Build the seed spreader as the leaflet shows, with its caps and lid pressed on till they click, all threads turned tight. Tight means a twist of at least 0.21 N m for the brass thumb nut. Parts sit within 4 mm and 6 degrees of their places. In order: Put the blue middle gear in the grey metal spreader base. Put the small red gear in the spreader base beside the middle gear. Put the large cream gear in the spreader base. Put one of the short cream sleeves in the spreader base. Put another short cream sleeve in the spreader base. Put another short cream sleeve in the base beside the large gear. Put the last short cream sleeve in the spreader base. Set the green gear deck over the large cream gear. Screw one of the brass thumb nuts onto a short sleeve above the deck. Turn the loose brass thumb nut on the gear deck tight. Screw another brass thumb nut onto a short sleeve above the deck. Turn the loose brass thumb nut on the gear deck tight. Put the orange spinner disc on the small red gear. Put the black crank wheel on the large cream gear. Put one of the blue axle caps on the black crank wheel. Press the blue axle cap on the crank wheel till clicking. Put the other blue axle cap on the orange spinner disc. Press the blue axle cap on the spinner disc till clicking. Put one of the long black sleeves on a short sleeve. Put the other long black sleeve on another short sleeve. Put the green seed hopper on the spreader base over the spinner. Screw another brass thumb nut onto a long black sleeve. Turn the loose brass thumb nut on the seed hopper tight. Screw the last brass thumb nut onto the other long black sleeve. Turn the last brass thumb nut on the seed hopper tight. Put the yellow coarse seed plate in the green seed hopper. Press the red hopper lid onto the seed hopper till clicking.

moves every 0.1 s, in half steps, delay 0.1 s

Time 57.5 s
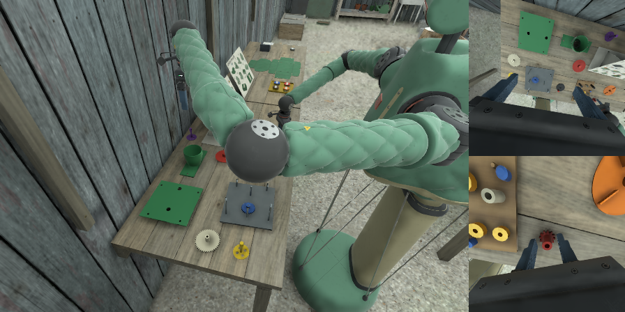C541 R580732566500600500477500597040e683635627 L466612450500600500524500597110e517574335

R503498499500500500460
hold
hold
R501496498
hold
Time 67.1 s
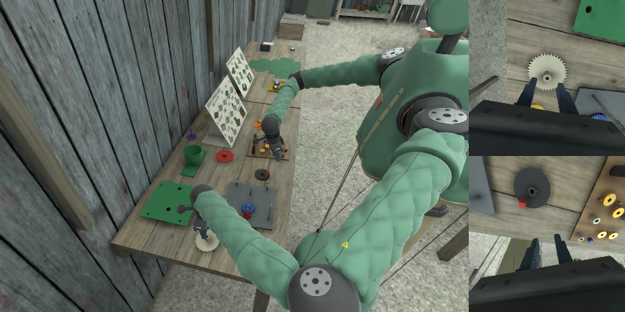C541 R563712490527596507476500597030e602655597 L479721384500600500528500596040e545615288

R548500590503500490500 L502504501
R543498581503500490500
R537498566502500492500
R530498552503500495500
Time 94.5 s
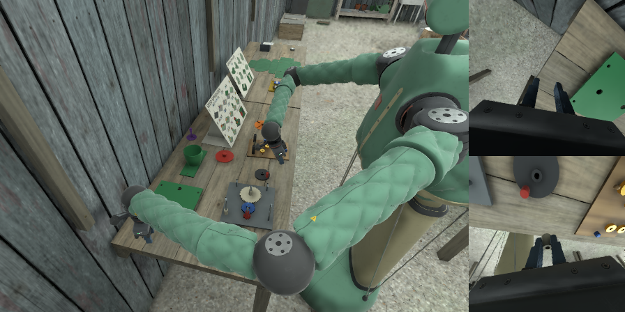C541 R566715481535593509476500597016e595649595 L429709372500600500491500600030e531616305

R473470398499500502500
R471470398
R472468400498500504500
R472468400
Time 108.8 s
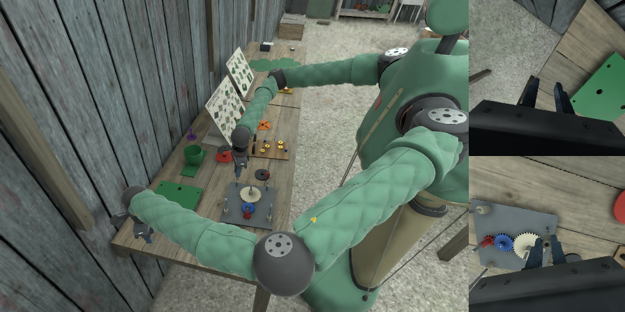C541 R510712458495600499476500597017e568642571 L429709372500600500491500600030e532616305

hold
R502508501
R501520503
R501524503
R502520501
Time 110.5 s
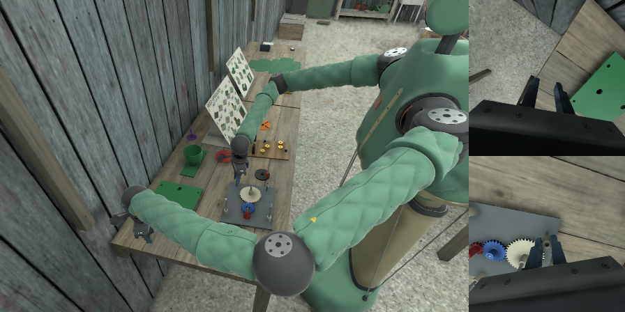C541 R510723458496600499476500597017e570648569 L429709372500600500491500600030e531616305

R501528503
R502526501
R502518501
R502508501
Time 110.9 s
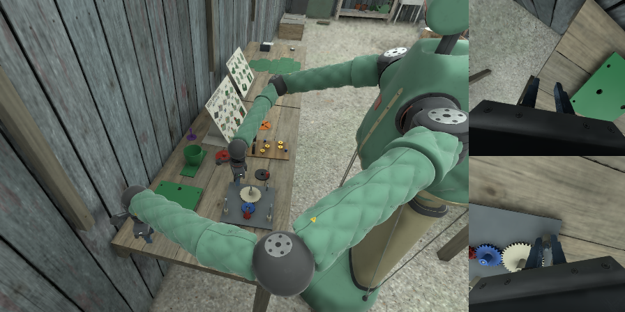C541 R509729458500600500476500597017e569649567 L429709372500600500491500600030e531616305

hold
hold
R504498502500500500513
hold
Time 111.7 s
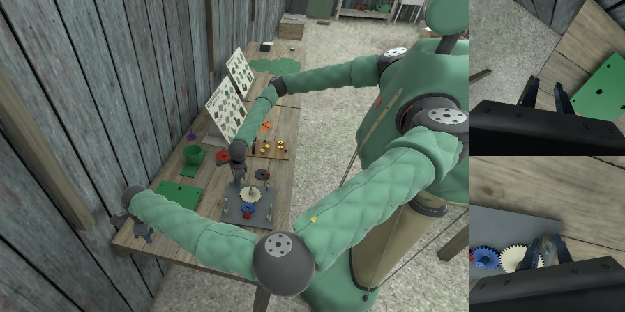C541 R510730458500600500476500597030e569650567 L429709372500600500491500600030e531616305

R502456501
R503442504
R509438518500496500500e495468515
R516446541500490500500
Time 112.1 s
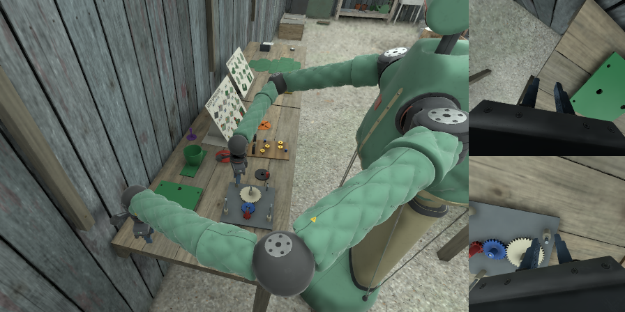C541 R510721458500600500476500597030e569647568 L429709372500600500491500600030e531616305

R524462565500482500500
R532484586500476500500
R535496599500472500500e550478571
R536498601500472500500e553476570
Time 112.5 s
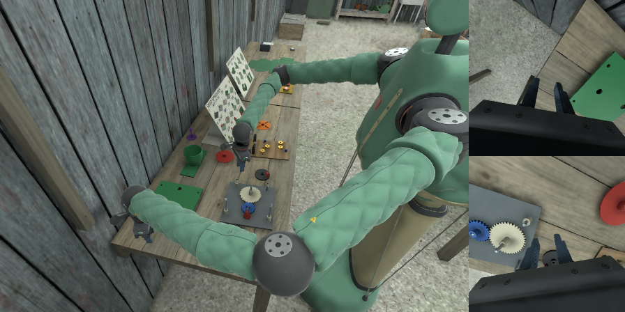C541 R515715473499600500462500593030e575640580 L429709373500600500491500600030e531616305

R537498604500472500500e559474571
R538500600501472498500
R538498602501472498500
R538498600500472500500
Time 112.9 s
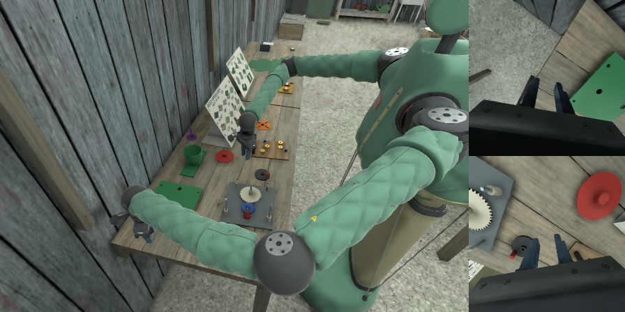C541 R522715495500600500444500583030e588634597 L429709372500600500491500600030e532616305

R538498602500472500500e568474557
R537500604500472500500e568472553
R536498601500474500500e568474548
R538498600500472500500e570476544
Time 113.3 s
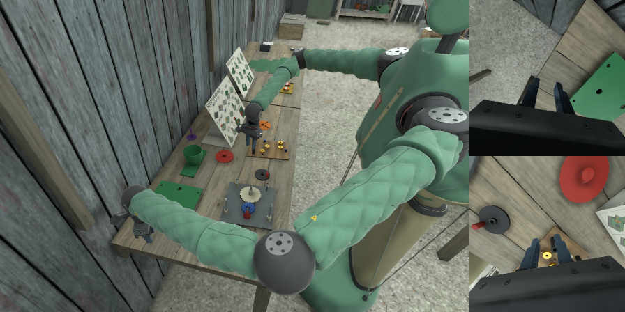C541 R530715516499600500428500569030e605628610 L429709372500600500491500600030e531616305

R536500597500474500500e568478539
R530502585500478500500
R523512567500482500500
R516528541501488498500
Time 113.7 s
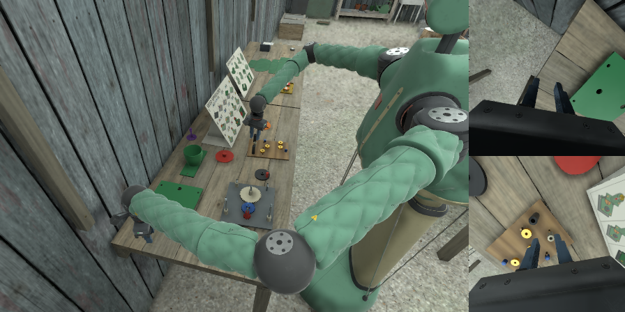C541 R536716535499600499417500555030e621623620 L429709372500600500491500600030e531616305

R509534518
R502528505
R500516500
R503504499501500503500
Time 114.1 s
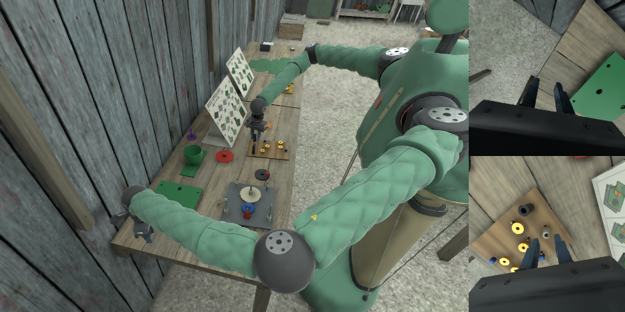C541 R537723539500600500415501552030e625624621 L429709373500600500491500600030e531616305

hold
R504496500500500500500
hold
hold
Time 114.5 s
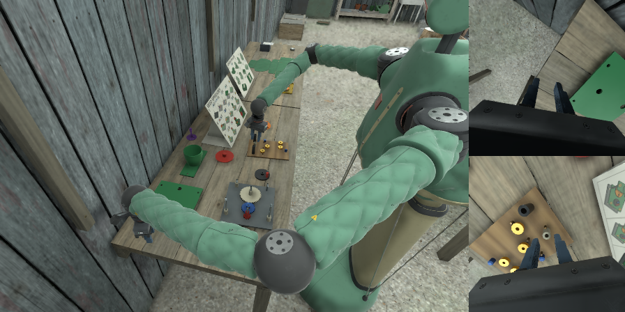C541 R538723539500600500415500552030e625625621 L429709373500600500491500600030e531616305

R500510500
R501522498
R503528499
R502528501
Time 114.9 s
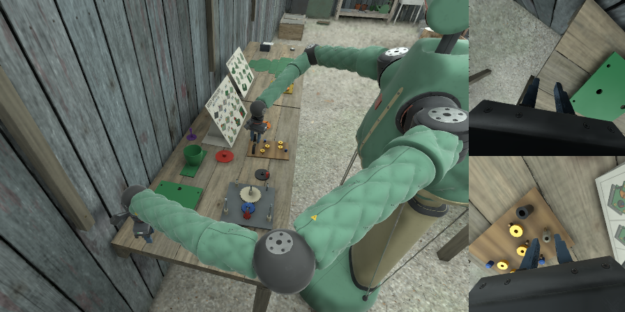C541 R538726539500600500415500552030e624626620 L429709372500600500491500600030e531616305

R502524501e482508491
R503518499e484506492
hold
hold
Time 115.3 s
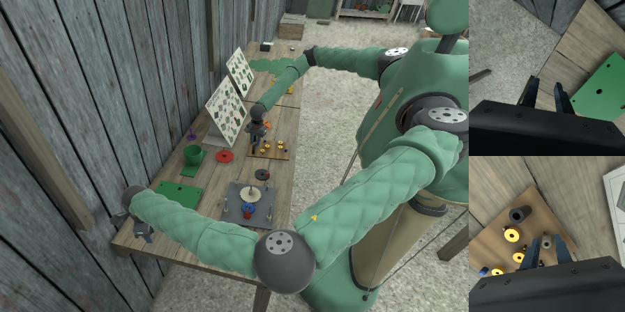C541 R538731539500600500415500552030e623628620 L429709373500600500491500600030e531616305

R502498501
R502498501500500500470
hold
hold
hold
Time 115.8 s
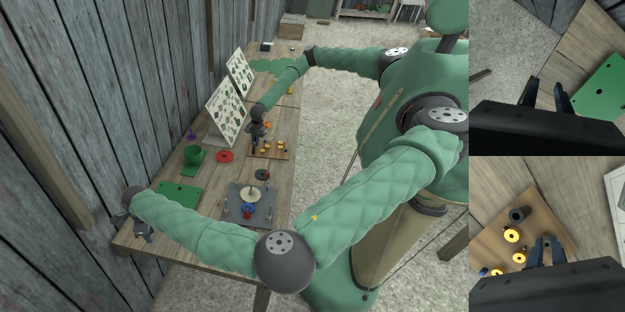C541 R538731539500600500415500552016e623628620 L429709372500600500491500600030e531616305

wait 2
R503488499
R503474499
R503454493
R504438482
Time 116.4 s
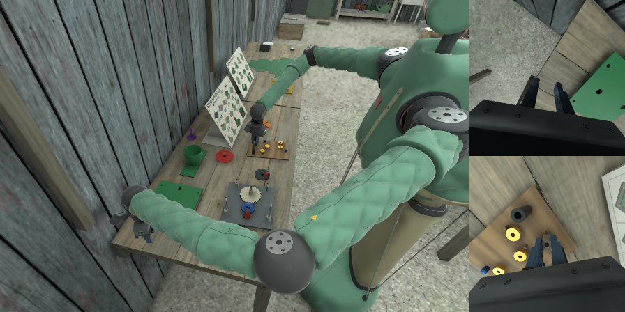C541 R538729539500600500415500552016e623627620 L429709373500600500491500600030e531616305

R506428461
R511430436
R511442412499500502500e446494479
R512466397497500501500
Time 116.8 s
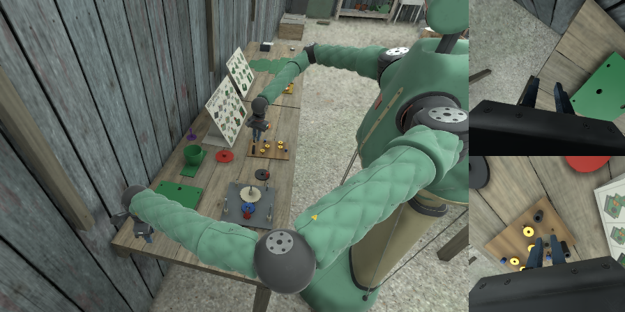C541 R539715531500600500415500552016e621624620 L429709372500600500491500600030e531616305

R512484391497500501500
R514492387
R514494387497500501500e419528446
R515494390
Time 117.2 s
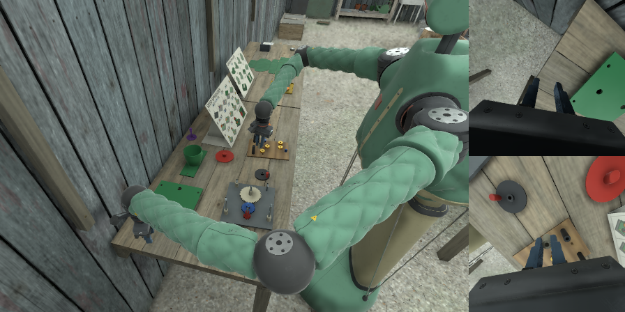C541 R541711508499600499415500552016e607627612 L429709372500600500491500600030e531616305

R515494390497500501500
R514494387
R513494389497500501500e424530428
R515492390e425526424
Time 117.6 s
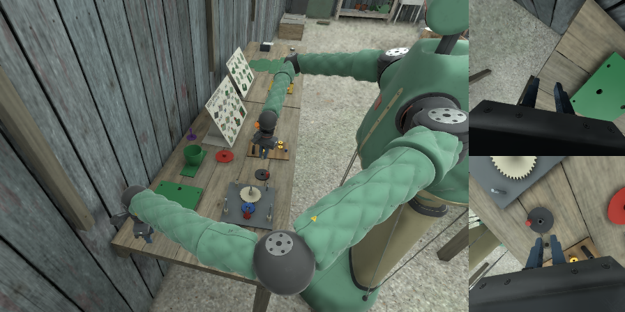C541 R543710483498600497415500552016e592633600 L429709372500600500491500600030e531616305

R514494396496500503500e434526424
R513494404
R513498422
R509504440
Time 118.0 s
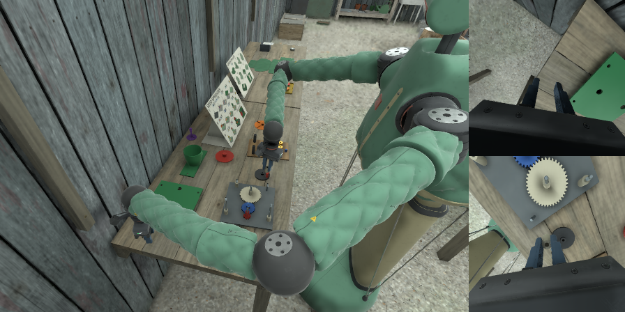C541 R546709461497600496415500552016e577638584 L429709372500600500491500600030e531616305

R506510461
R504514482
R504512495
hold
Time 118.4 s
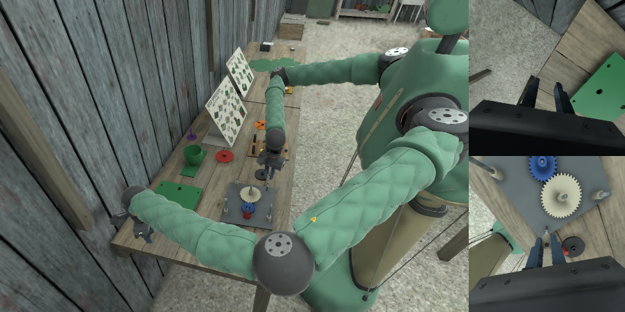C541 R547711451497600496415500552016e572642576 L429709372500600500491500600030e531616305

hold
hold
R502508501
R502518501
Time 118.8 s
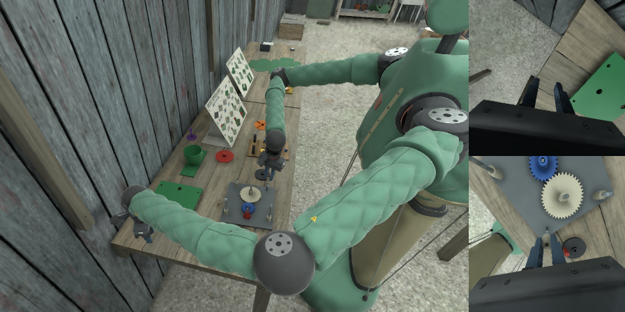C541 R547712451497600496415500552016e573643576 L429709372500600500491500600030e531616305

R503522504
R503520504
R503518504
R502516501
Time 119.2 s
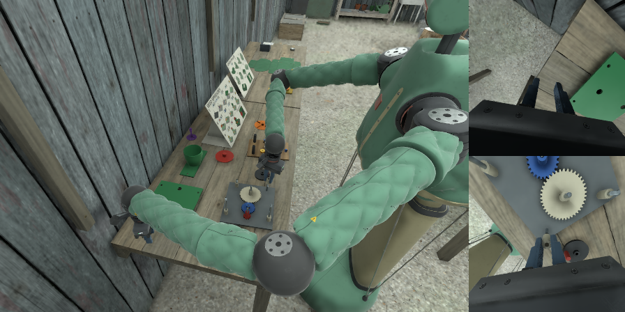C541 R547718451497600496415500552016e574645576 L429709372500600500491500600030e531616305

R502516501
R504518502
R504516502
R504512502
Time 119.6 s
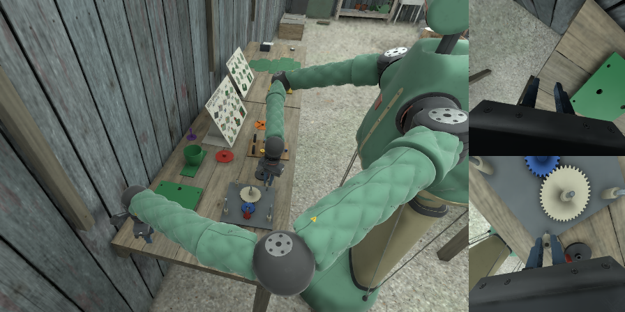C541 R547722451497600495415500552016e574647576 L429709372500600500491500600030e531616305

R503506504
hold
R503498504
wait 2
R504502502505500498500
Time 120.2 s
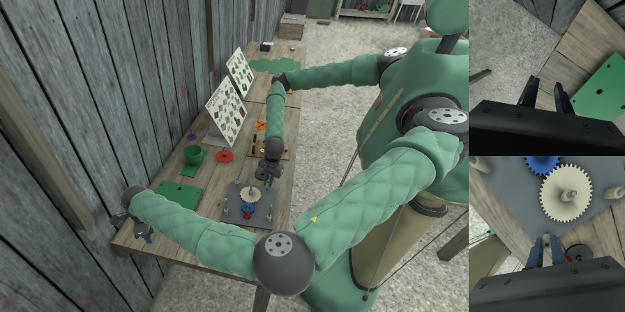C541 R547723451497600495415500552016e575649575 L429709372500600500491500600030e531616305

R502510501509500495500e478496476
R502522501507500495500
R502528501
R504526502
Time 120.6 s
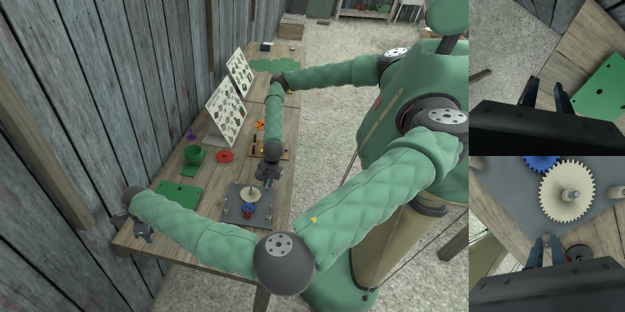C541 R546726451500600500415500552016e572648573 L429709372500600500491500600030e531616305

R504518502
R502508501
hold
hold
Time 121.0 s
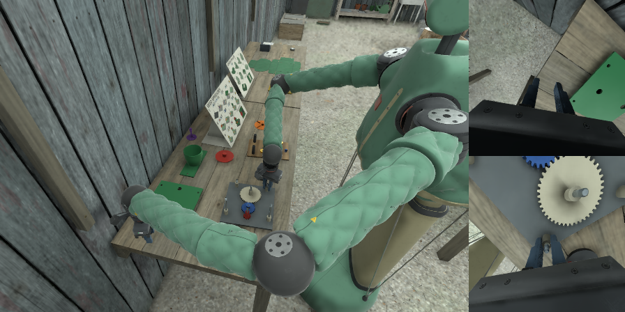C541 R547730451500600500415500552016e573651572 L429709372500600500491500600030e531616305

R502498501500500500514 L504502515500480496540
L503508530503460490500
L503514544505448485500e467520560
L504516546506442483500
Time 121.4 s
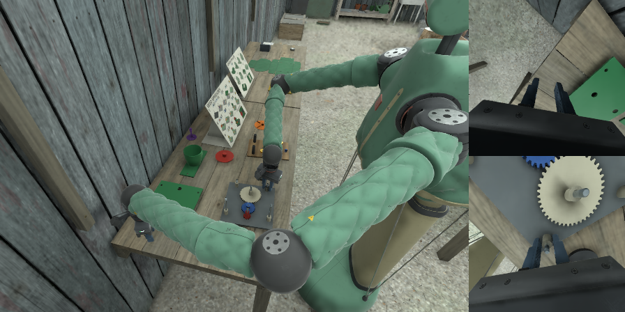C541 R547730451500600500415500552030e573651572 L429710375503600501477500597042e530617308

L504514551508438484500
R504494502 L504516551509436486500
R503480499 L501514549511438487500
R502464501 L500514551512438488500
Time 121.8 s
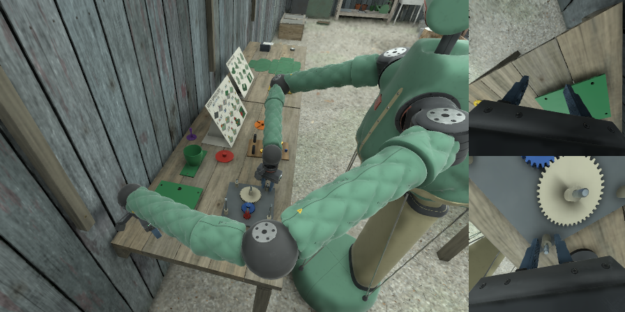C541 R547730451500600500415500552030e573651572 L429715385513599511437500578070e526621315

R497448501 L500514551515438492500e492534530
R490436502499498502540 L500516551515440492500e493530528
R465440503499496502500 L498522541514450493500e493530528
R437450507496494503500 L499528535511460496500e496534527
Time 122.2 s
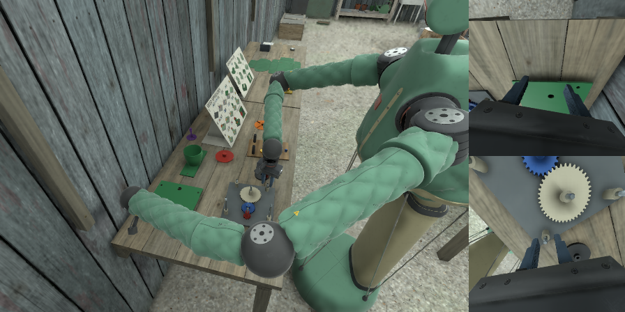C541 R545721451500600500414500552030e572646573 L429719396512596526409500542070e526626318

R412466509495492502500 L500524518507478499500
R399478512495492502500 L501514507502492501500
R395484512494492504500e481480484 L502504501
R392490513494490504500e480484482 L504500502
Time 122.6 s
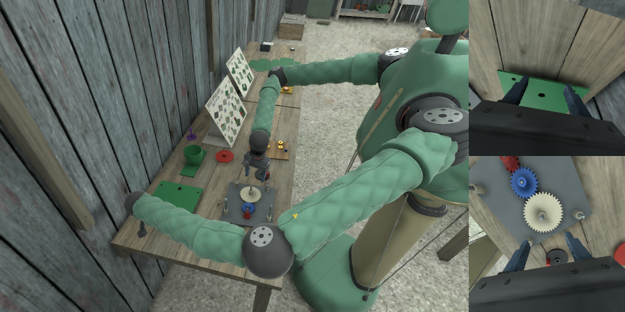C541 R528713453499600497412500547070e569639573 L428724400508594533403500524070e527630318

R395498512496490505500e479492474
R393506511494492504500e481500471
R391508510494492504500
R393510511494490504500
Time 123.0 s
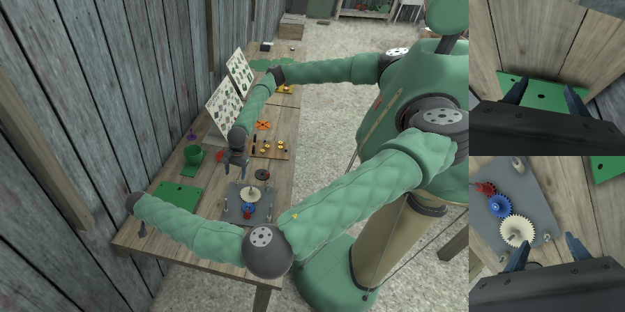C541 R504713455497600492409501541070e565636569 L428725401508594533403500524070e527630318

R393510511494490504500
R395510512493492505500e471508449
R395510512493492505500
R392508513494490504500
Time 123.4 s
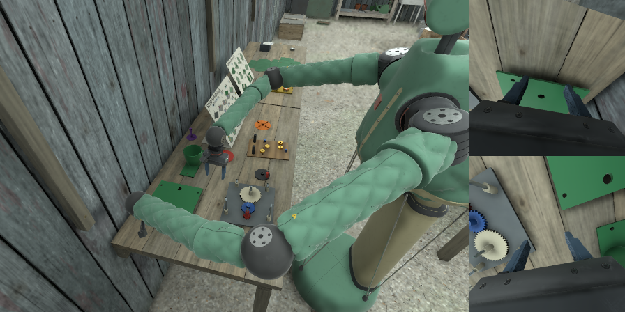C541 R481715457496599487406501535070e561637562 L428725401508594533403500524070e527630318

R396510510494490504500
R397510511494492504500e466514419
R409508510496492505500e467508420
R421508509496494503500
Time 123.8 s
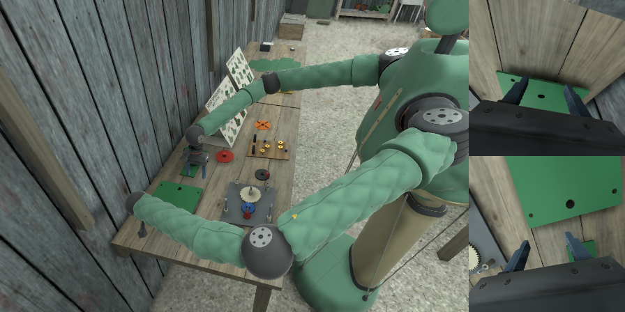C541 R458718459496598482404501528070e555638551 L428725400508594533403500524070e527630318

R444516506496496503500
R463522504
R483520503499498502500
R497514501
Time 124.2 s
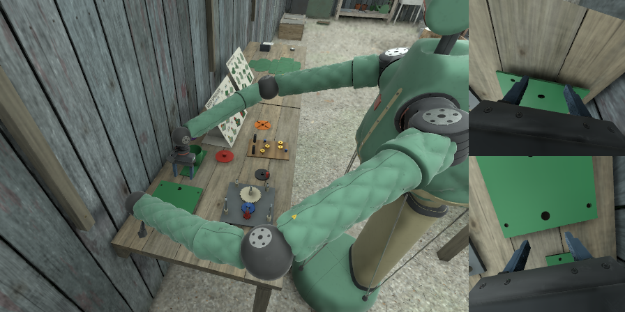C541 R444722461495598480403500525070e552640540 L428725401508594533403500524070e527630318

hold
R504500502
hold
hold
hold
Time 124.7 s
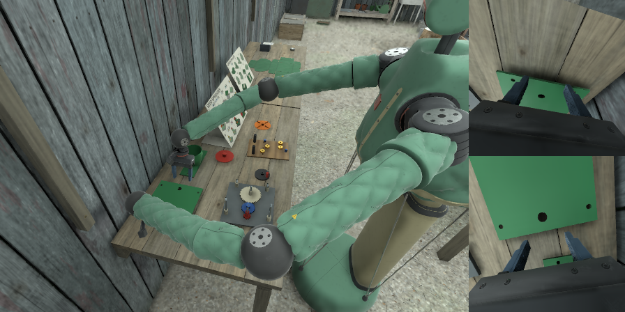C541 R443724460495598480403500524070e551641539 L428725401508594533403500524070e527630318

hold
R504496502 L503496504
L505494504
hold
R504494502
hold
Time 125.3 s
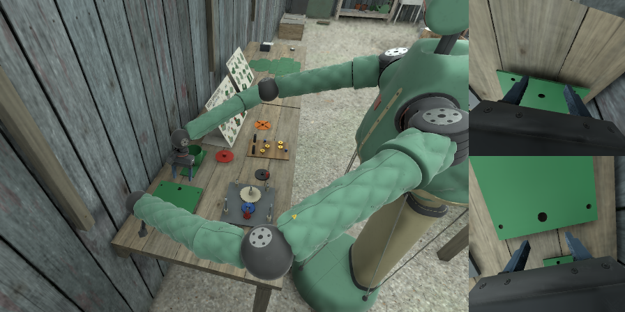C541 R443724461495598480403500524070e551641539 L428724401508594533403500524070e527630318

R504496502
R504504502 L502504501
R504516502 L502516501
R503528499 L504528502
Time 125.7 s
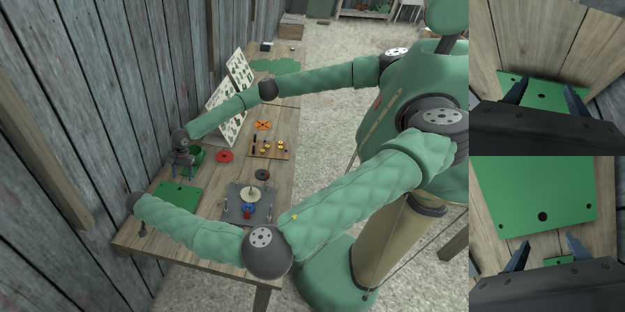C541 R443724461495598480403500524070e552641539 L428725401508594533403500524070e527630318

R502534501 L504534502
R504532502 L504532502
R504524502 L502524501
R504514497e492510461 L505514504
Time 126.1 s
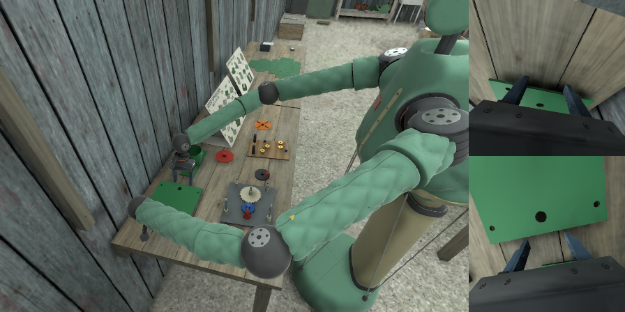C541 R443732461495598480403500524070e552645536 L428732401508594533403500524070e527634321

R502504492 L506504510
R500496491 L506496512
R500496491 L504494511
R501496494 L503496508
